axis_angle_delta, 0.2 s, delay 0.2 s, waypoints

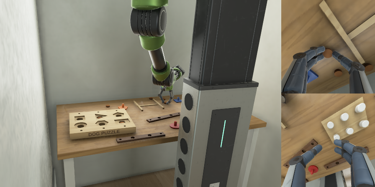R 381 -197 103, 0 0 -100, -36 -93 0, 30, tips 0 -24 145, 12 23 147, -12 23 147. L 582 -113 19, 0 0 -100, 68 73 0, 19, tips 0 19 145, 12 -16 146, -12 -17 146. Base. Camera -799 534 563, 90 -30 -31, -30 -95 4

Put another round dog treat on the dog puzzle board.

right position: -0.1 0.0 0.0; gripper: 3.1; thumb: 0.0 0.0 0.0; index: 0.0 0.1 0.0; middle: 0.0 -0.1 0.0
left position: -1.0 3.5 3.0; gripper: 0.4; thumb: 0.0 -0.8 -0.3; index: 0.0 0.6 -0.2; middle: 0.0 0.7 -0.2
base: 0.0 0.0 0.0
